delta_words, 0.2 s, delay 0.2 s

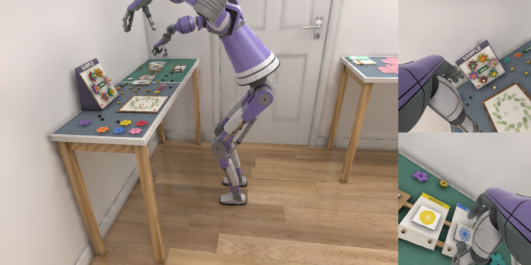R -317 483 2110, 0 100 -1, -97 0 23, 30, tips 16 16 107, 16 78 107, 6 44 74, -10 41 66. L -264 166 1286, 0 100 0, 99 0 -16, 96, tips 15 12 123, 21 -106 124, 4 -106 125, -13 -107 122. Base. Camera 1346, -2 48 88, 100 5 0

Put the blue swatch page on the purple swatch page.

R left 18 down 33 away 28 tipaway 1 ccw 7t500500500i499500500m500500499r500500500 L right 0 B500500500
